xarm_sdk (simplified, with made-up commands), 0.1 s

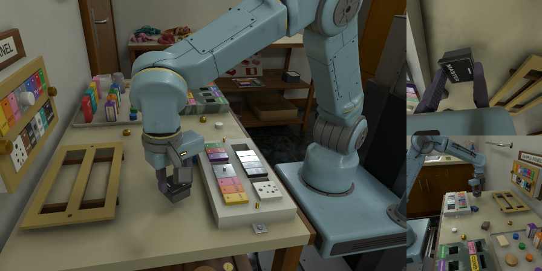R 563 191 59, 0 0 -100, 89 46 0, 43. Camera 576 600 388, -17 -86 -48, -98 19 2
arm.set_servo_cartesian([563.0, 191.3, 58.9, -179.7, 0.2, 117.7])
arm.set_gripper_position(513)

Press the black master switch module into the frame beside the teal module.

arm.set_servo_cartesian([539.4, 172.1, 79.9, -179.7, 0.2, 116.7])
arm.set_gripper_position(400)
